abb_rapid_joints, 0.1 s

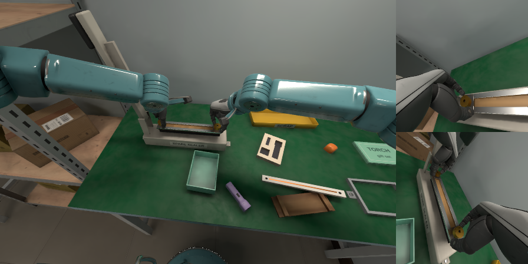R joints 95 30 -95 100 60 -57 48, 547 -50 109, -1 -1 -100, 85 53 -1, 18, tips 16 24 124, 15 70 125, 7 44 71. L joints 111 28 -117 102 60 -79 112, 561 165 109, 0 1 -100, -86 -52 0, 20, tips 15 -23 124, 16 -71 125, 6 -44 74. Torso joints 279. Base. Camera 157 4 512, 66 3 -75, 5 -100 0
T_ROB_R: MoveAbsJ [95.2,30.0,-95.4,99.9,59.5,-56.7,47.8], vmax, fine, tool0;
T_ROB_R: g_MoveTo 18.3;
T_ROB_R: Set_thumb [15.9,23.6,124.1];
T_ROB_R: Set_index [15.3,70.1,125.1];
T_ROB_R: Set_middle [6.7,43.7,71.2];
T_ROB_L: MoveAbsJ [111.4,27.5,-116.9,101.7,60.4,-78.7,112.2], vmax, fine, tool0;
T_ROB_L: g_MoveTo 19.6;
T_ROB_L: Set_thumb [15.3,-22.7,124.4];
T_ROB_L: Set_index [15.6,-71.0,125.2];
T_ROB_L: Set_middle [5.9,-43.6,73.6];
Set_torso [279.2];
Set_base [0.0,0.0,0.0];

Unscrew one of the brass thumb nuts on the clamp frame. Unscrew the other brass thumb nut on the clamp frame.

T_ROB_R: MoveAbsJ [94.1,24.0,-94.5,101.0,48.6,-75.1,79.1], vmax, fine, tool0;
T_ROB_R: g_MoveTo 19.1;
T_ROB_R: Set_index [15.4,70.8,125.0];
T_ROB_R: Set_middle [6.7,43.8,72.8];
T_ROB_L: MoveAbsJ [113.4,35.7,-119.5,106.3,55.9,-60.8,89.8], vmax, fine, tool0;
T_ROB_L: Set_thumb [15.4,-22.9,124.4];
T_ROB_L: Set_index [15.5,-71.0,125.3];
T_ROB_L: Set_middle [5.8,-43.7,74.0];
